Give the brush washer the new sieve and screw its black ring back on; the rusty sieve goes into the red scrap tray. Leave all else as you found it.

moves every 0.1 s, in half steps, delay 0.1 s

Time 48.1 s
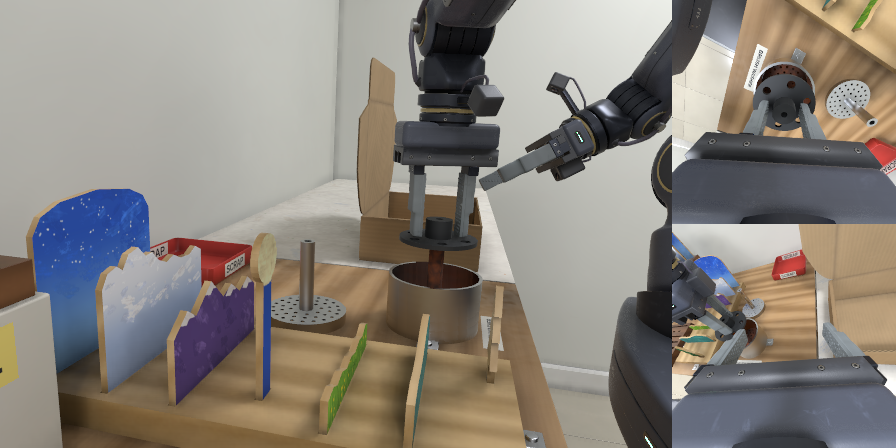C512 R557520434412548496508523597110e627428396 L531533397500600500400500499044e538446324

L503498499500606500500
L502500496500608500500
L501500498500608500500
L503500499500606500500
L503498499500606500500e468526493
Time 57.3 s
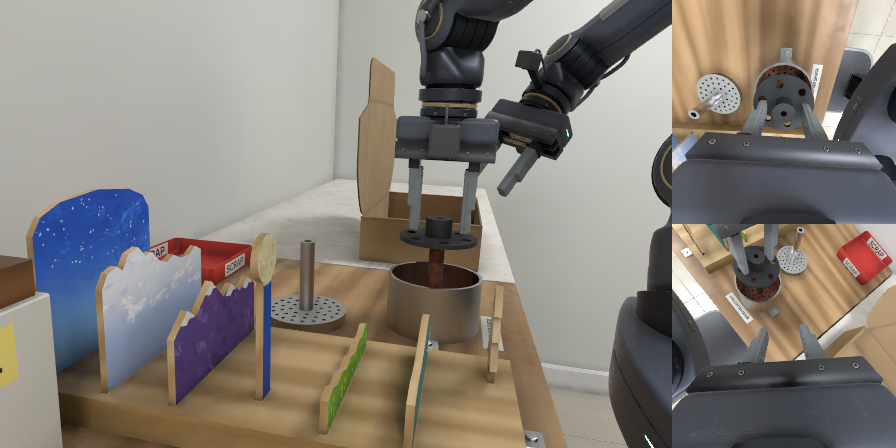C512 R552521427442576472436479574045e629429398 L531532397500600500596500474048e564438335

hold
L501498498500500500460
L501500498500500500460
L501500498500500500460
L502498496500500500460
L502498496500500500469
hold
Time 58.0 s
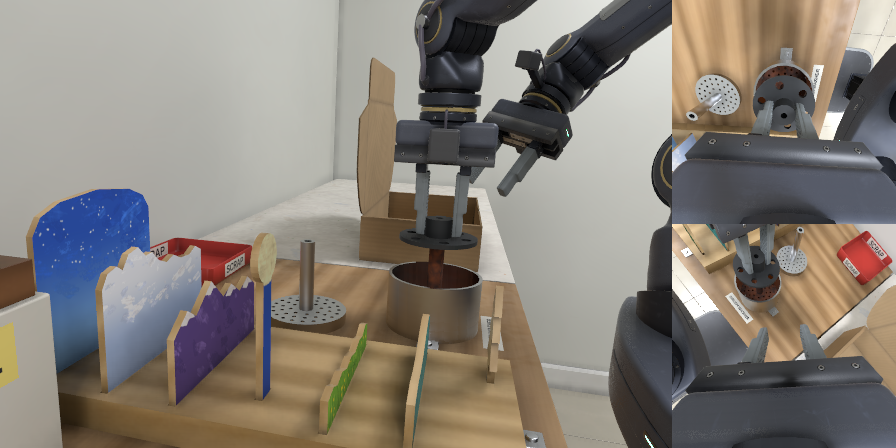C512 R552521427442576472436479574045e629429398 L531533397500600500596500474030e564438335

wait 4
L502496496500484500500
L502496496500468500500
L502494496500462500500
L503494499500458500500
L503494499500458500500
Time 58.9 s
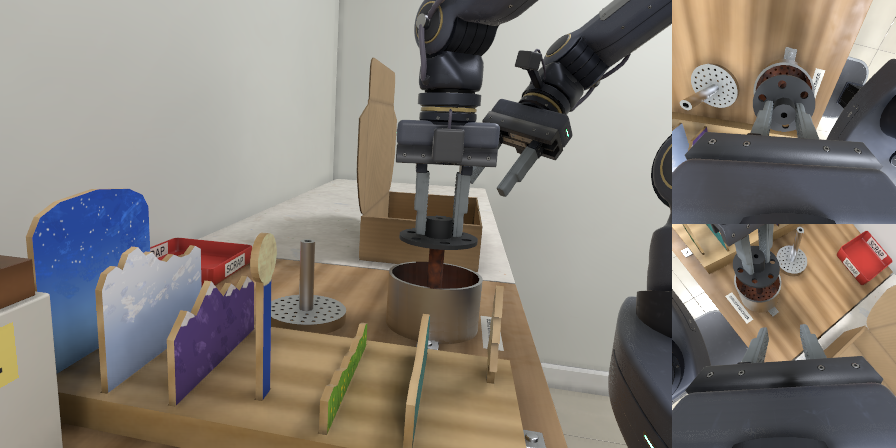C512 R552521427442576472436479574045e629429398 L531533396500600500599500489031e566438336

L501492498500462500500
L502494496502476501500
hold
L501498498500498500500
L501498498
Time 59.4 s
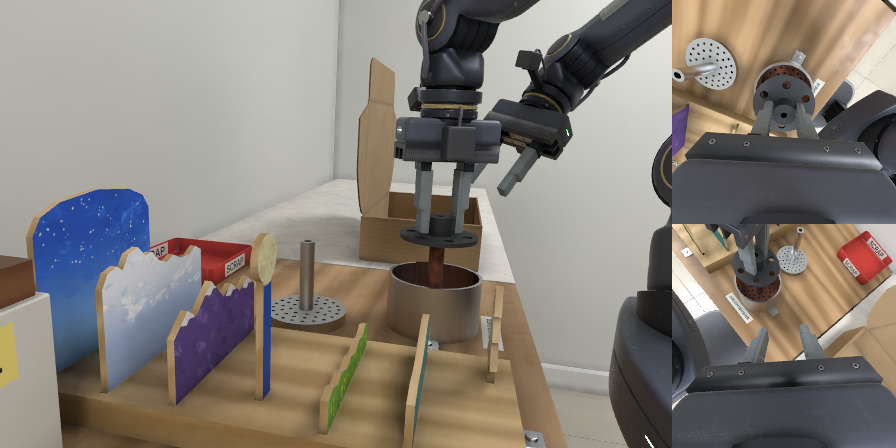C512 R552521427442576472436479574045e629429398 L531532396500600501599500515031e568438337

hold
L502500496500502500513
hold
L501498498
hold
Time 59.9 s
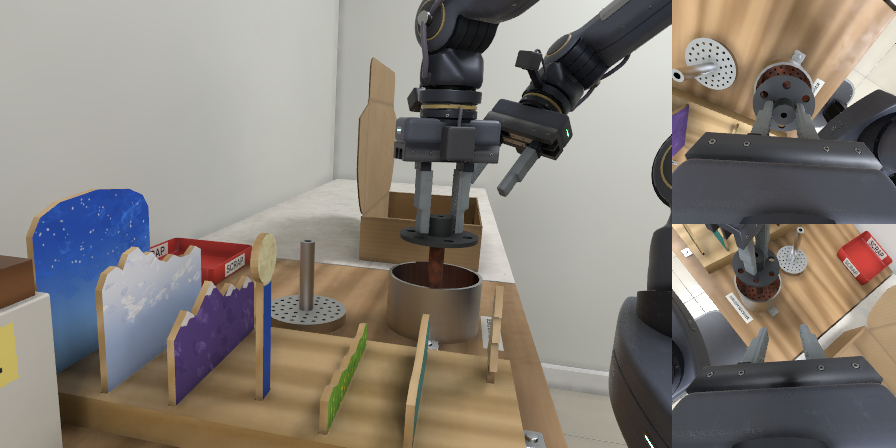C512 R552521427442576472436479574045e629429398 L531532396500600500599500515031e568438337

hold
hold
L501498498500506500500
L501498498500544500500
L501498498500584500500
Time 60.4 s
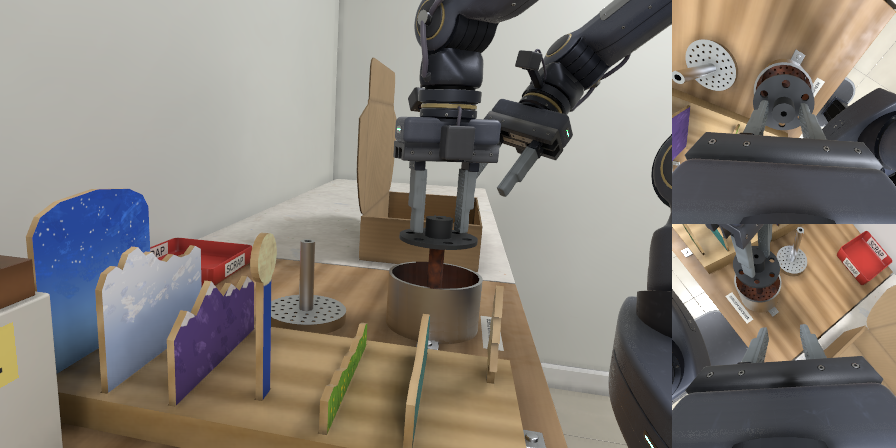C512 R552521427442576472436479574045e629429398 L531532397500600500600500510044e568438337

L501498498502604501500
L502498496502602501500
L502500496500564500500
L501500498500524500500
hold
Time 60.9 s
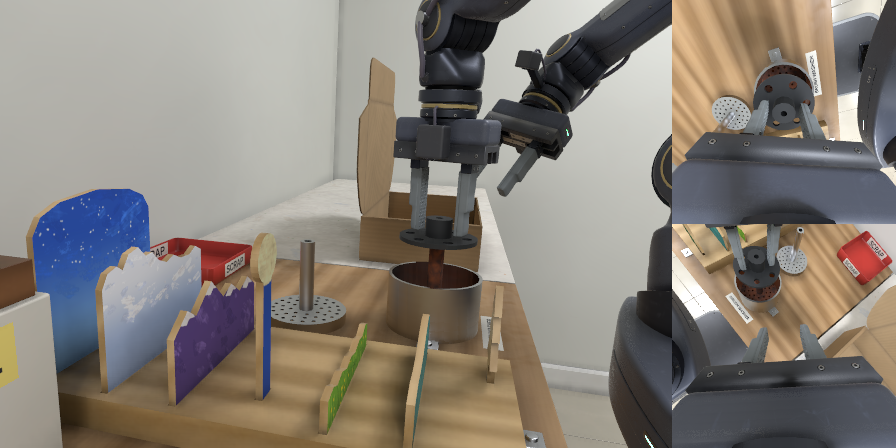C512 R552521427442576472436479574045e629429398 L531532396500600500580500440044e561438333

L502498496500498500460
L502498496500498500460
L501498498500500500460
hold
L501498498500500500460
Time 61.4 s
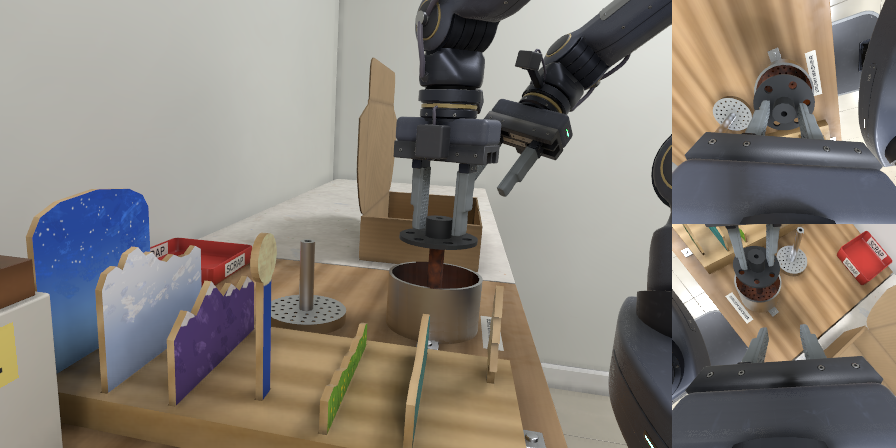C512 R552521427442576472436479574045e629429398 L531532397500600500580500440033e561438333

hold
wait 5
L502498496500470500500
L502498496500440500500
L501496498500428500500
L501496498500428500500
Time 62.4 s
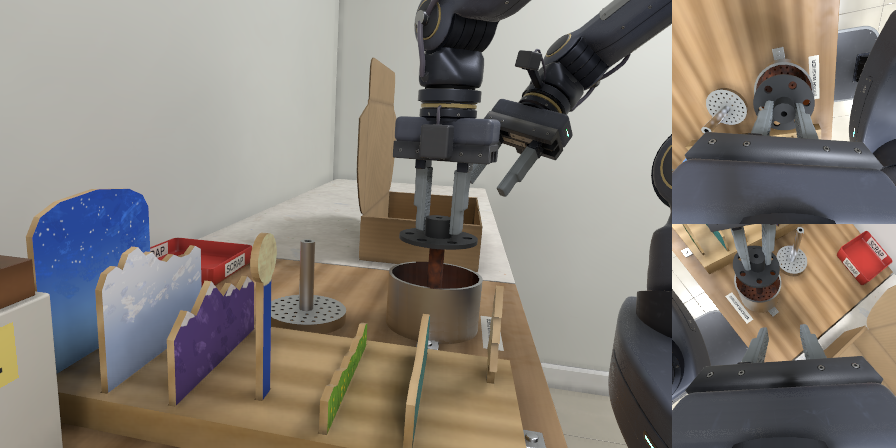C512 R552521427442576472436479574045e629429398 L531532396500600500591500458030e563438334

L501496498500428500500
L501496498502432501500
L501496498502458501500
L502498496500484500500
hold
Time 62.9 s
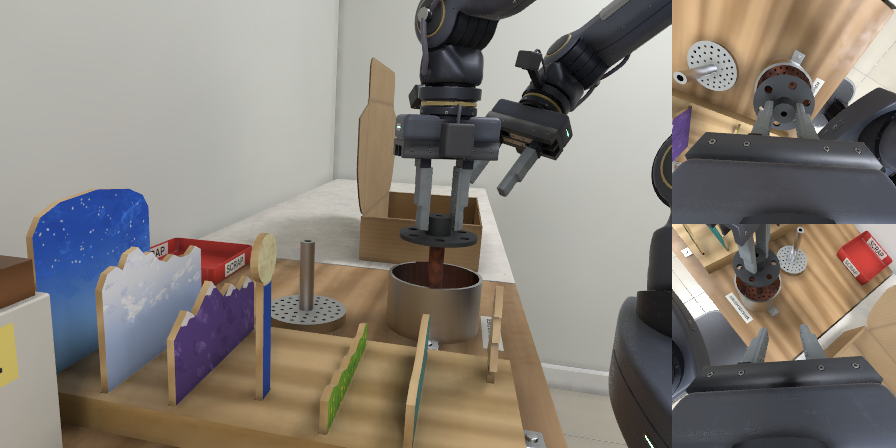C512 R552521427442576472436479574045e629429398 L531531397500600501599500515030e569438337

L501498498
L501494498
L501482498
L501464498
L502446496
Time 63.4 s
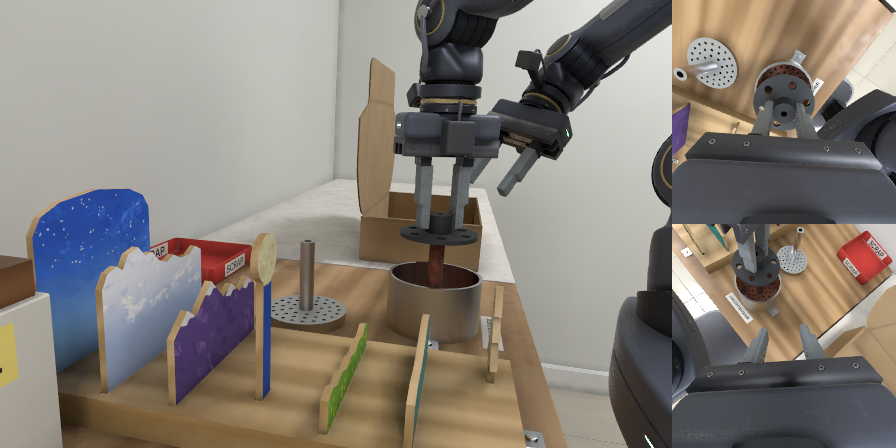C512 R552521427442576472436479574045e629429398 L531530396500600500599500515030e569438337

R500498496503496499500 L503438490502500501500
R494500484510484498500 L500442460505500504500
R487502471518468495500 L497448425508500511500
R483504458530450493500 L496462403511500514500
R478506454541434493500 L496472395513500515500
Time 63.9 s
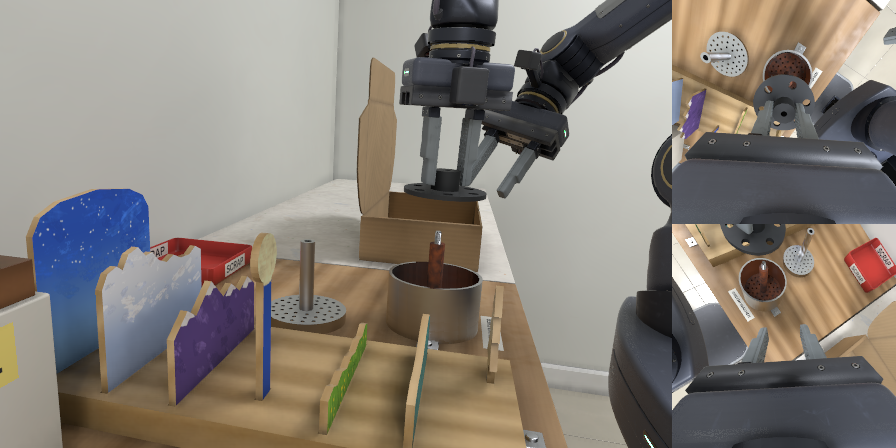C512 R551522424447579471428475564045e630429400 L530516389497600504599503516030e572432324

R475506455548424497500 L495476391513500515500
R475506459548422501500 L496478394511500514500
R476506464551420505500 L496478394511500514500
R479508470550422507500 L497478401512500512500
R481508471549420509500 L498482417508500511500
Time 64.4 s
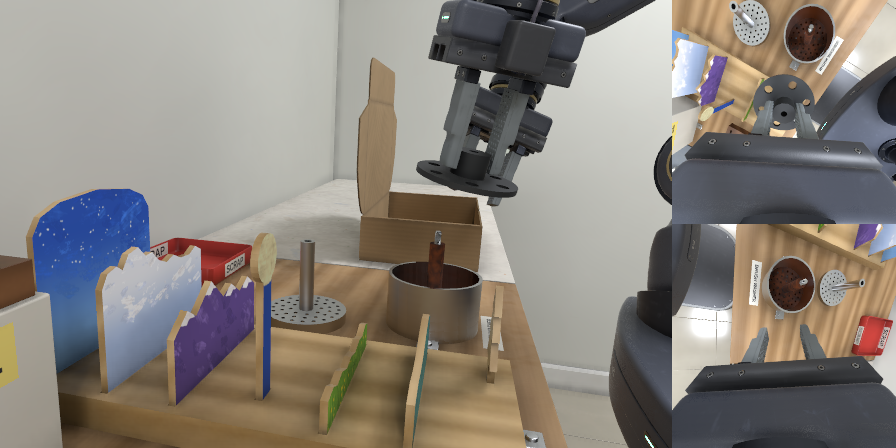C512 R545524414466592479407464492045e629430408 L529509361483597516598514517030e577428288

R482510469549418509500 L498486437506500510500
R480512468547418508500 L498492468
R479514465547416509500
R479516461542416509500
R480516455538416510500 L502498501
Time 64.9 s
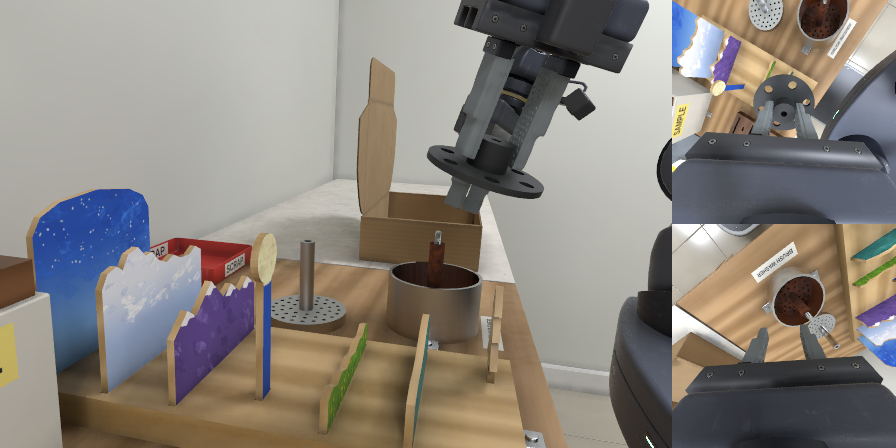C512 R539527405468595497446479419045e624431417 L528507348477595521597519517030e576433267

R482512455531430509500
R486508464522446509500
R494504481511472505500
hold
hold
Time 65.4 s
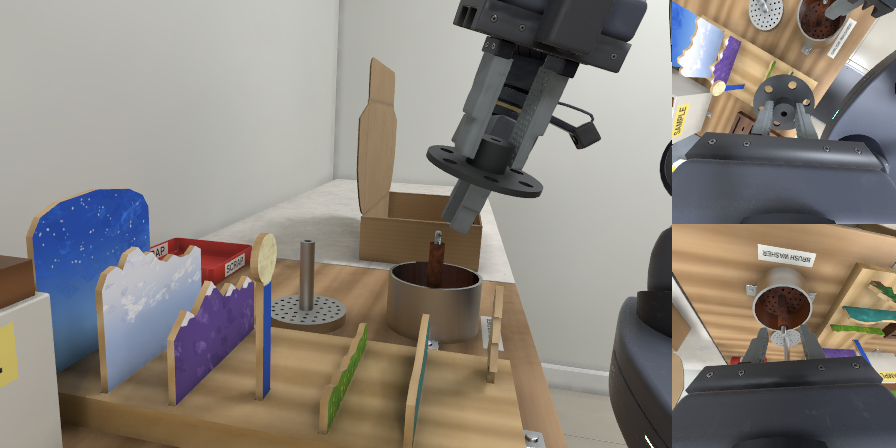C512 R534530396462593501499500400045e615433427 L528507348477595520597519517030e576433268

hold
hold
hold
R503498499 L502498501
hold
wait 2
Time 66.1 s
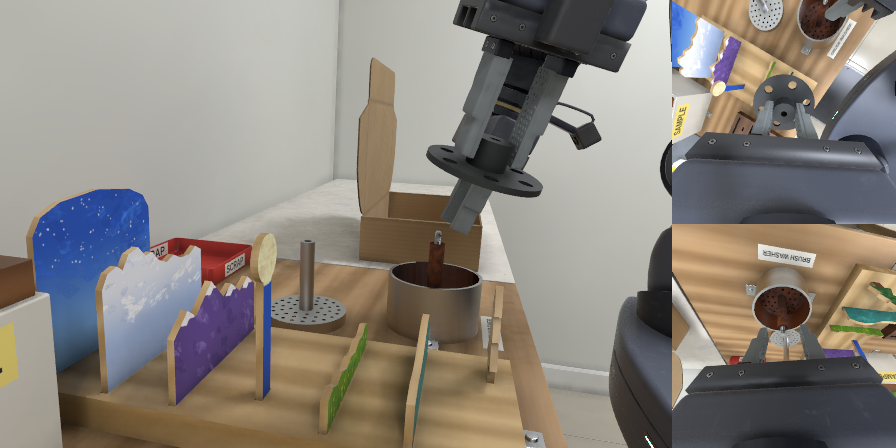C512 R535530396462592501498500400045e615433426 L528507348477595520597519517030e576433268

R494520504500500500492e469512532
R485542504e436524553
R479556503e419532556
R478558500500502500500e418534540
R479552501
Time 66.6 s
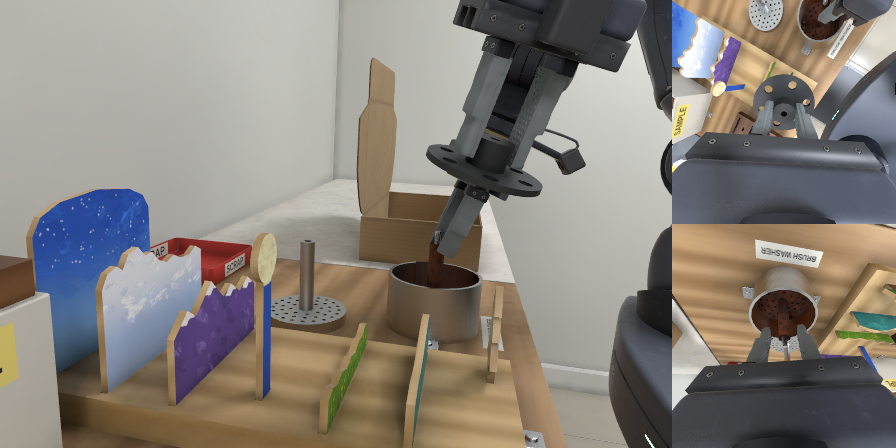C512 R531539397462593501498500400037e604437435 L528507348477595520597520517030e576432268

R482540500
R491522500
L503498499
hold
R503498499500500500462
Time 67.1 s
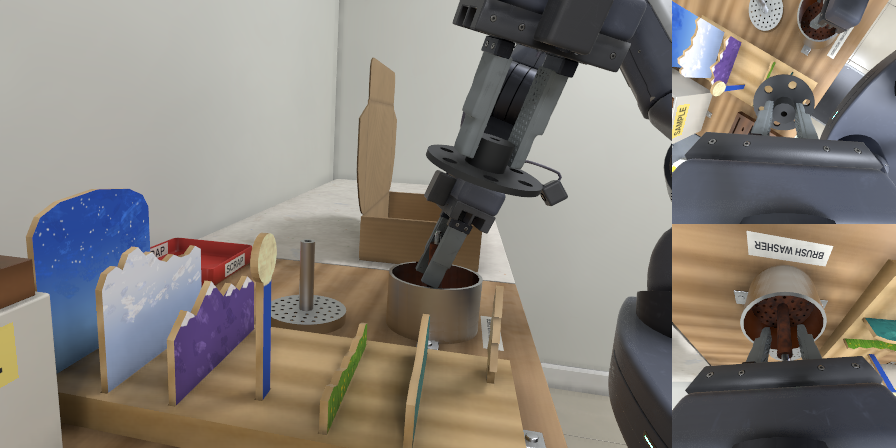C512 R528547397462593501497500400037e592442439 L528507348477595520597519517030e576433268

hold
hold
hold
hold
hold
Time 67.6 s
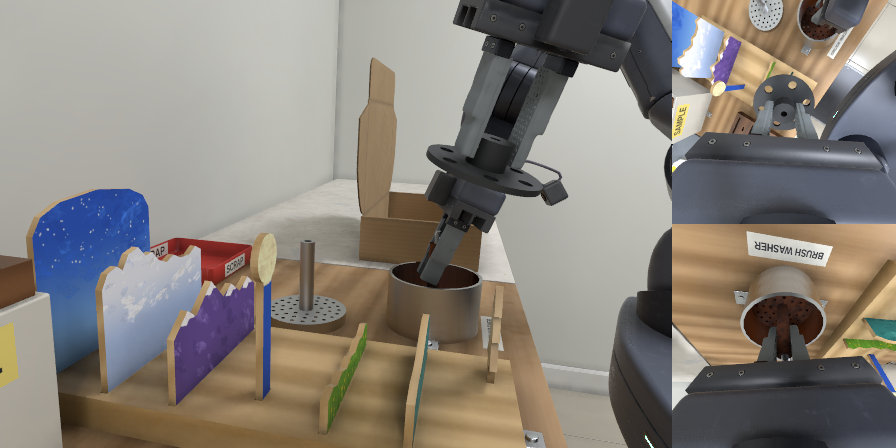C512 R528547397463593501497500400017e592442439 L528507348477595520597519517030e576433268

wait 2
R500476500
R500452500
R502434501
R502428501
R502426501
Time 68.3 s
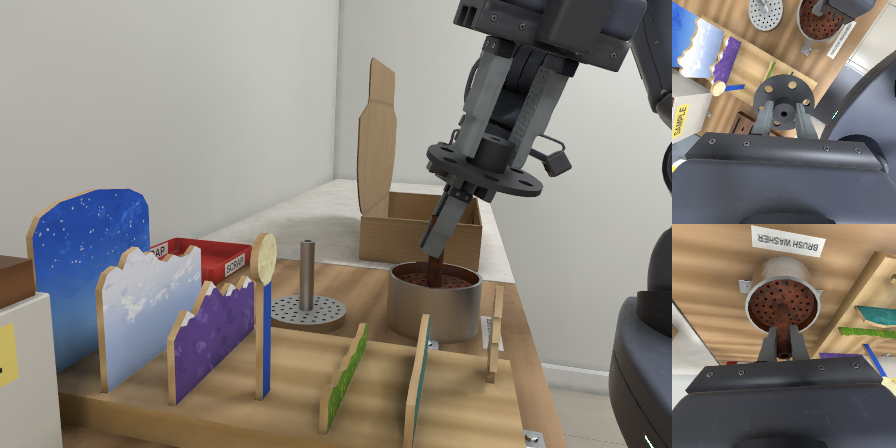C512 R528536397462593501497500400017e600439437 L528507348477595520597519517030e576433268

R500422500
R500422500
R495426502
R473442514502506501500
R448458528500510500500
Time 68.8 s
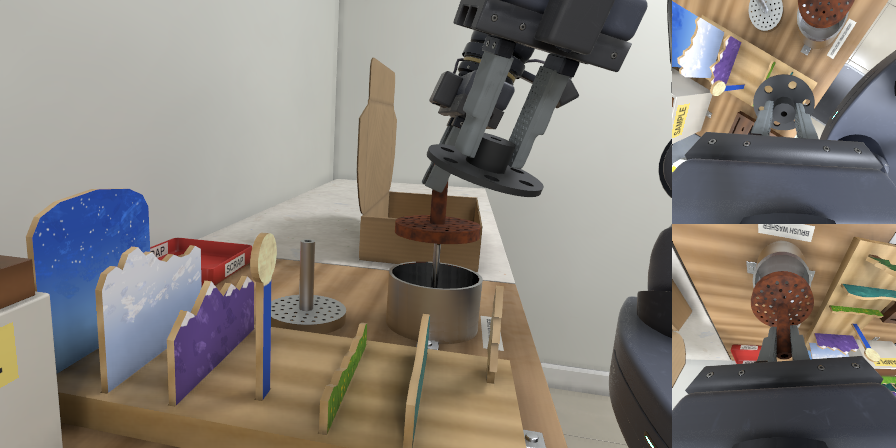C512 R527517397462593501497500400017e614433427 L528507348477595520597519517030e576433268

R425478544500514500500e430530557
R413494551500518500500
R407500553500520500500
R405500554502520501500
R407500553501518503500
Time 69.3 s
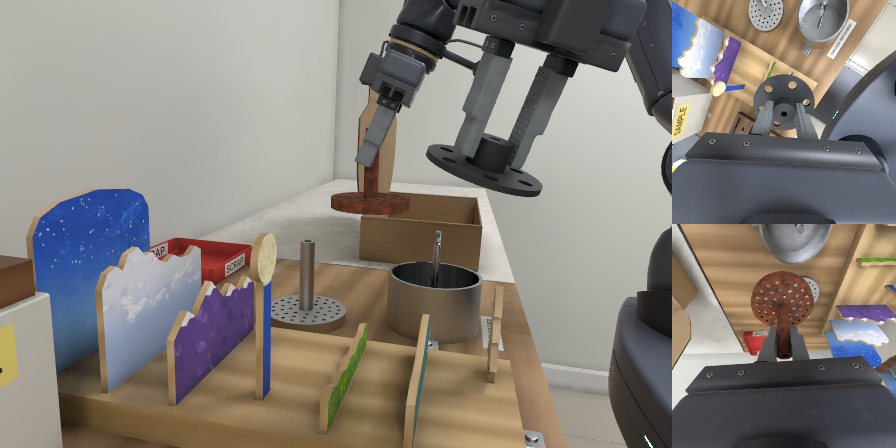C512 R506513409464593506482500402017e597441439 L528507348477595520597520517030e576433268

R407500553501518503500
R407498554501518503500e420542512
R405498554502518501500e419546507
R407500553502520501500e421546497
R406500552501520503500e419548489
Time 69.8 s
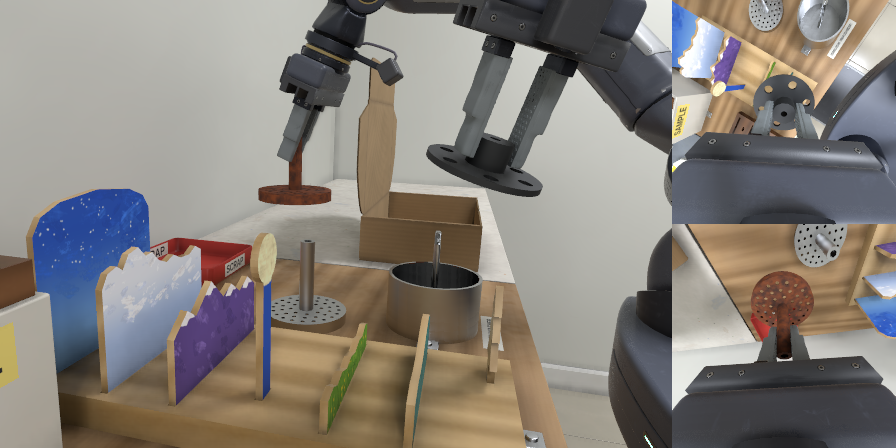C512 R478514425466593513465500406017e572454442 L528507348477595520597520517030e576433268

R407508553501518503500
R408518551501514503500
R415536547501510503500
R421552544502508501500
R432566538
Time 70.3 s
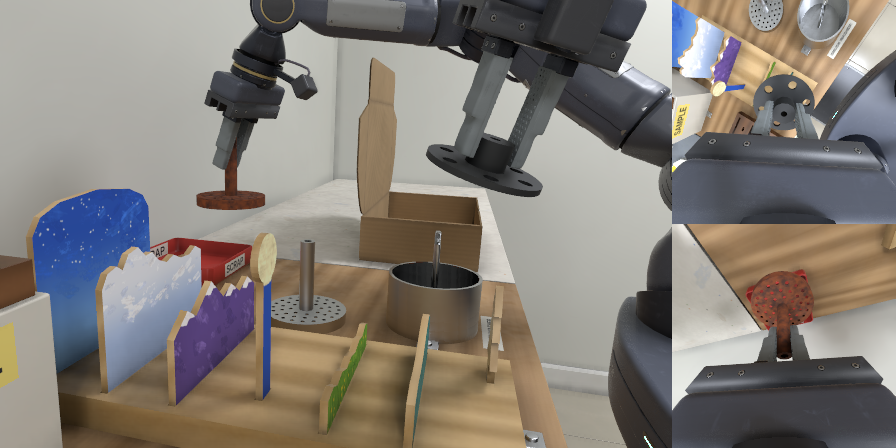C512 R457520437467593517454500411017e555465438 L528507348477595520597520517030e576433268

R440572531
R456562525501500503500
R469546518
R484522510
R495506502
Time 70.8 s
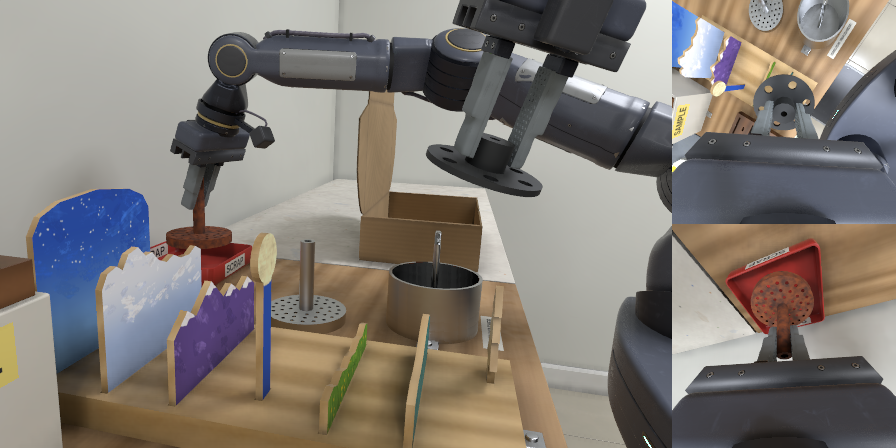C512 R444536444467593518453501412017e542481433 L528507348477595520597519517030e576433267

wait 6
R503496499
hold
hold
hold
R496510503
R490524506
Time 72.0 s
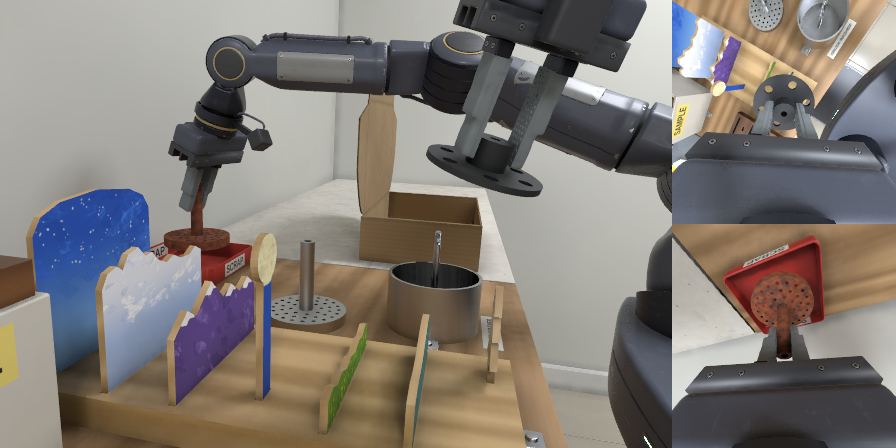C512 R444536444467593518453501412017e541483432 L528507348477595520597519517030e576433268

R491538505
R496540503
R502534501
R504522500500500500529
R503512499
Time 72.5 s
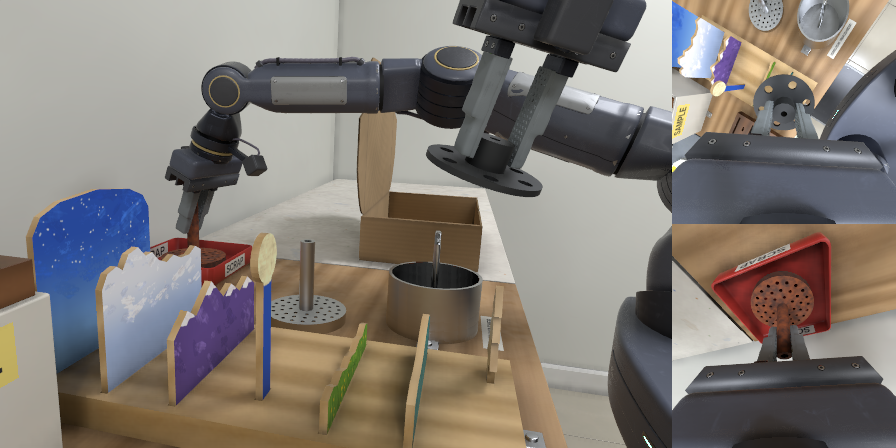C512 R442546445467593518453501412017e540487432 L528507348477595520597519517030e576433268

hold
hold
hold
hold
hold
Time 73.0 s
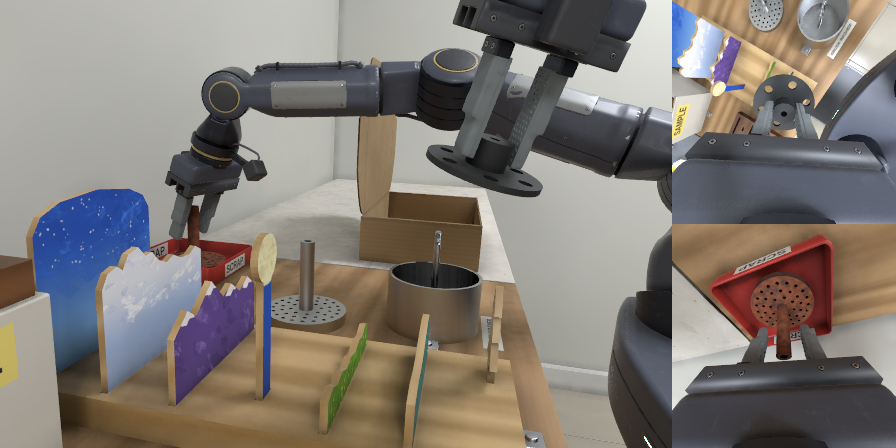C512 R442547445467593518453501412046e539488432 L528507348477595520597519517030e576433268

hold
R509478495e507494508
R516454490
R528428485
R536420476500498500500
R552430458500490500500
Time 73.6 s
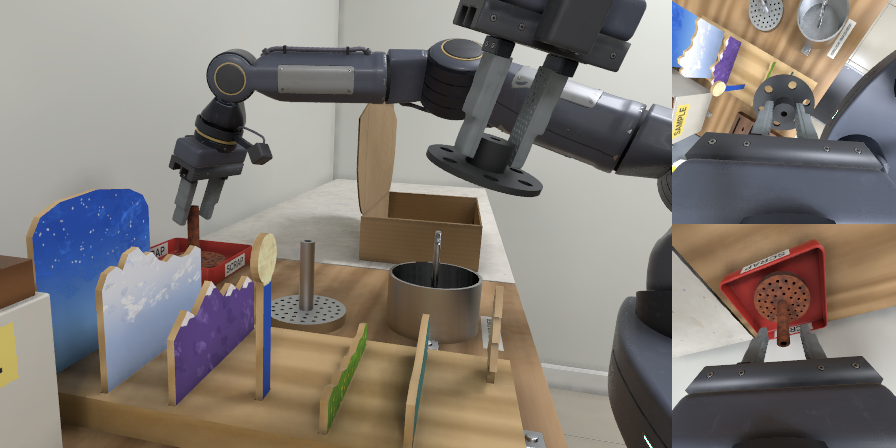C512 R445539443467593518453501412046e542483434 L528507348477595520597519517030e576433268

R565456440498484499500
R573480429498480499500
R574496422499478497500e551456523
R575502419499476497500e546466520
R574502421497476496500
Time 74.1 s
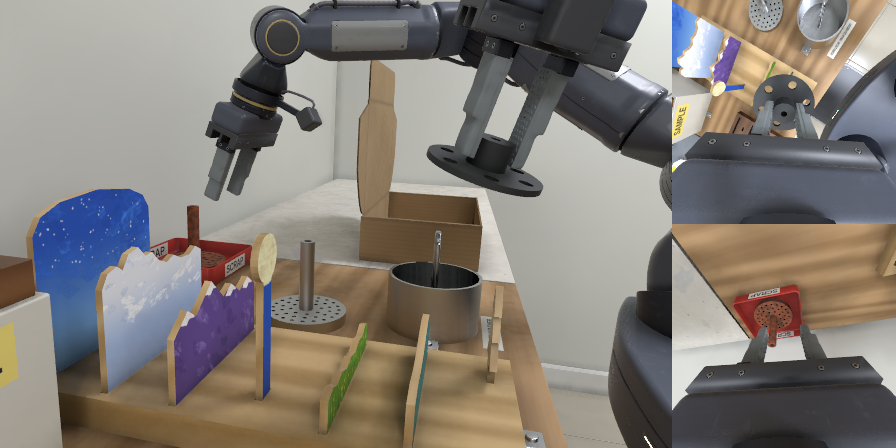C512 R461529428465593513466501406046e557466440 L528507348477595520597519517030e576433268

R574502421497476496500
R574502422499476497500
R574502422499476497500
R569504427499478497500e526480502
R558502437499482497500
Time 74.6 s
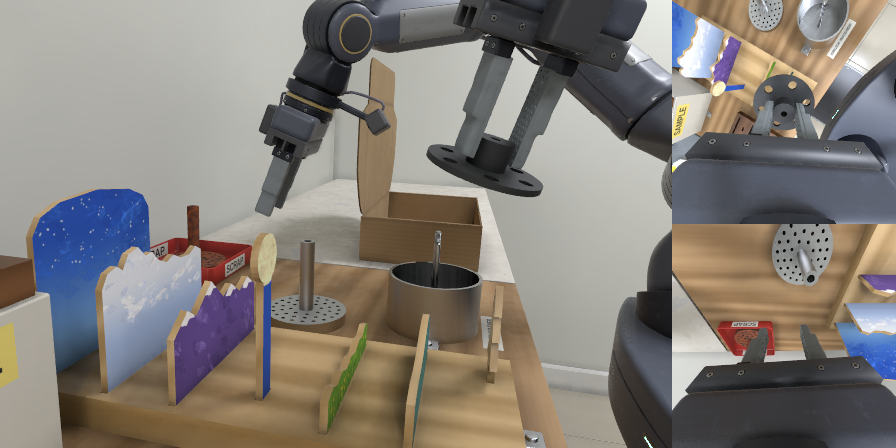C512 R480529407465594505487501401046e567457442 L528507348477595520597519517030e576433268

R543500457499486497500
R525500477498492499500
R509500491
hold
hold
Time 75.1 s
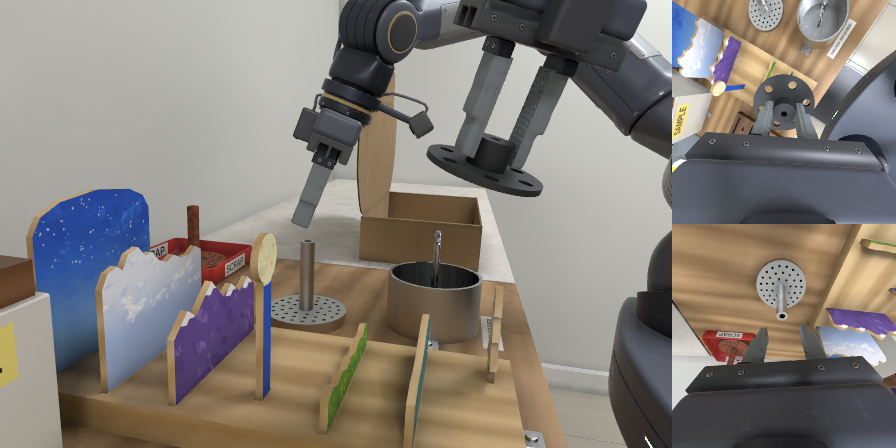C512 R489530397466594501498500400046e571454441 L528507348477595520597519517030e576433268

R501520503500500500492
R501544503
R499562502
R500562500
R502554501e479524507
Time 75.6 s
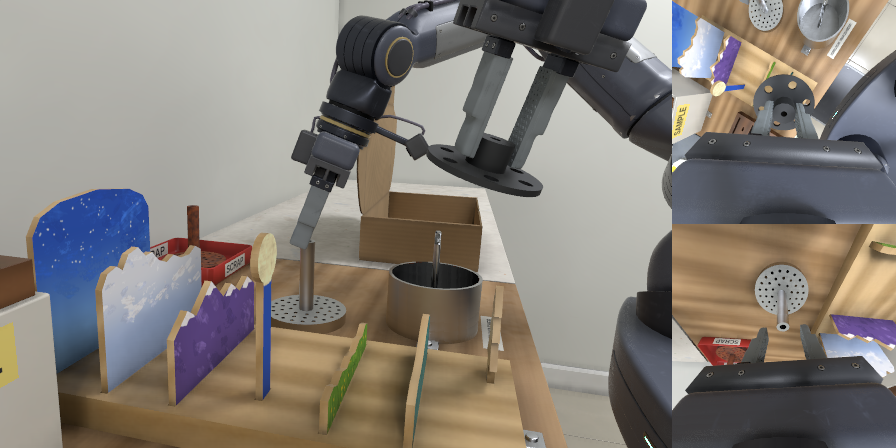C512 R489538398466594501497500400046e568457442 L528507348477595520597519517030e576433268

R503544499
R503524499
hold
hold
R502498501500500500462
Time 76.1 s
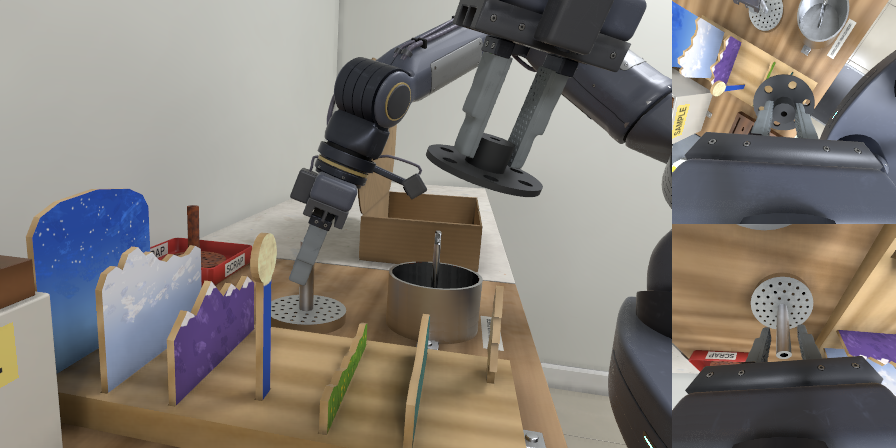C512 R489548398466594501498500400038e564460443 L528507348477595520597519517030e576433268

hold
hold
hold
hold
hold
hold
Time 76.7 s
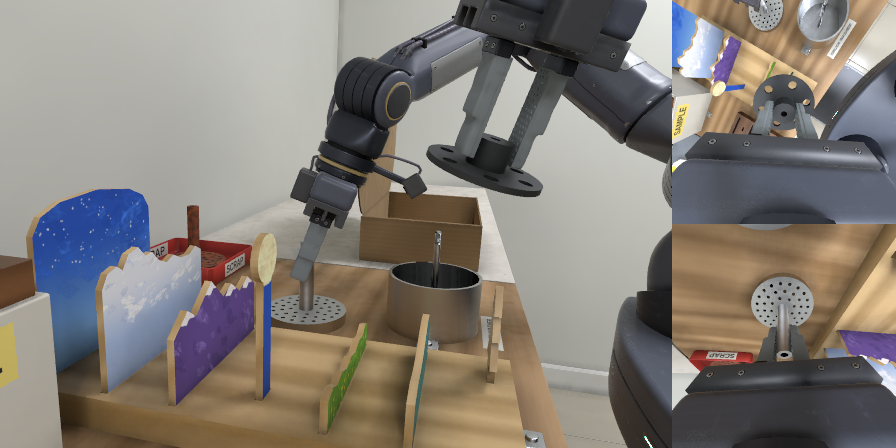C512 R489547398466594501498500400017e564460443 L528507348477595520597519517030e576433268

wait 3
R503478499
R505456498
R519430498
R531414500
R540406500e558460500
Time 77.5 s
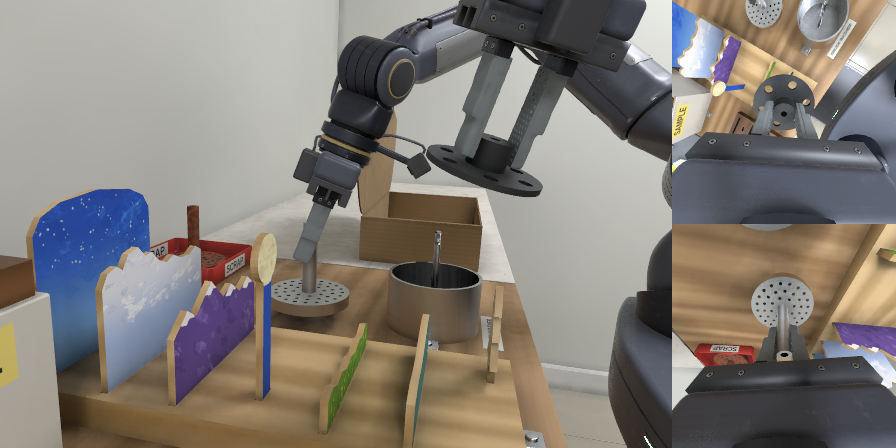C512 R491539398466594501497500400017e568456442 L528507348477595520597519517030e576433268

R547410499e561462499
R559416498
R571428497
R586450497
R597470496
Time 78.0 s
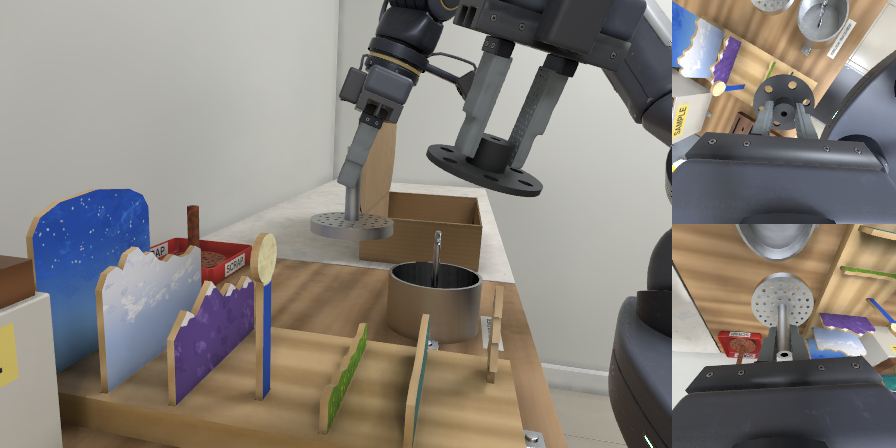C512 R504517397466594501498500400017e587445441 L528507348477595520597519517030e576433268

R599490497
R593502497
R563522498
R532534498
R512526499
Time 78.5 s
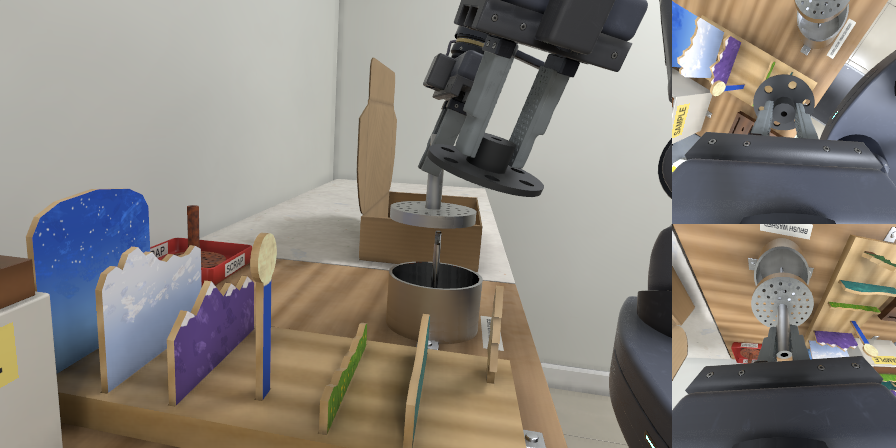C512 R527515397465594501498500400017e613434429 L529506348477595520597519517030e576433268

hold
hold
hold
R500504500
R500510500
R501512498
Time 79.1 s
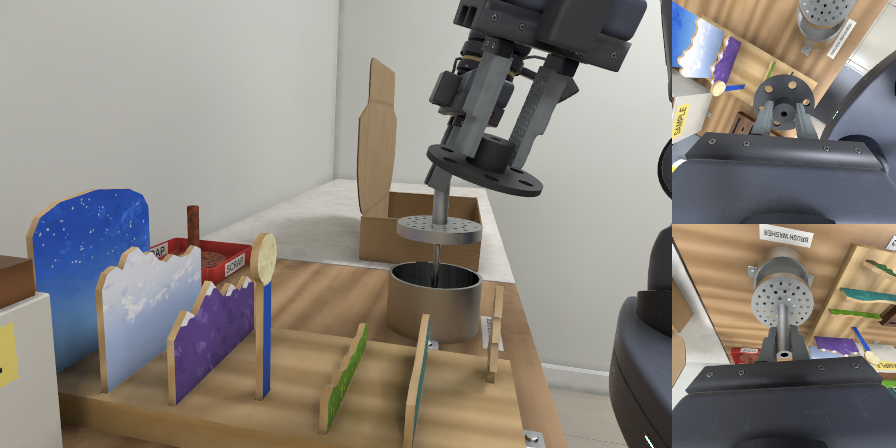C512 R528519397466594501498500400017e613434429 L528507348477595520597519517030e576433268

R501512498e488508516
hold
hold
R503498499
hold
R503502499
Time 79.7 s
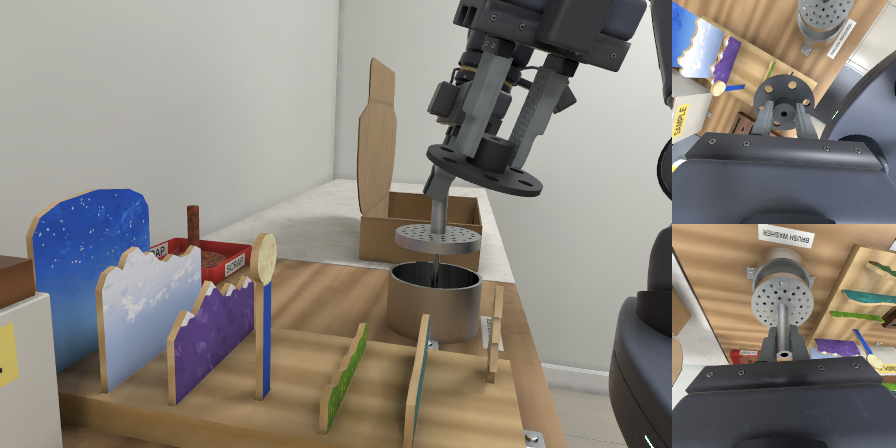C512 R528522397466594501498500400017e610436432 L528507348477595520597519517030e576433268

R502522501
R502544501
R500564500
R503578499
R503572499
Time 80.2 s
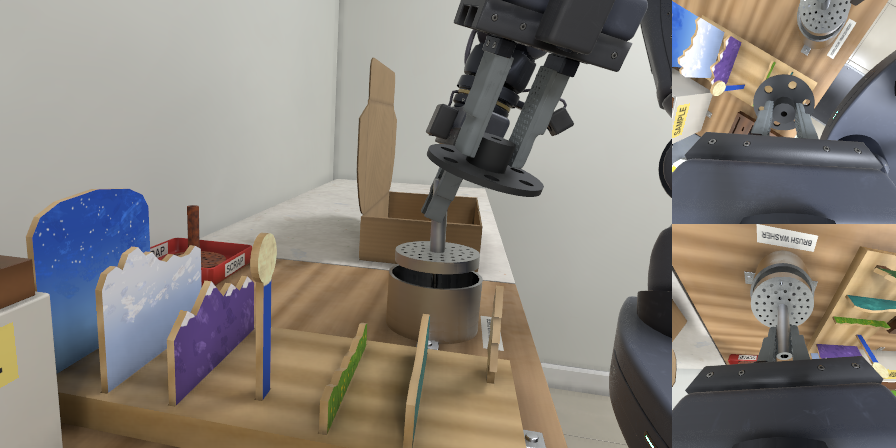C512 R528530397466594501498500400017e605438436 L528507348477595521597520517030e576433268

R503566499
R503550499
R503536499500500500529
R503518499
hold
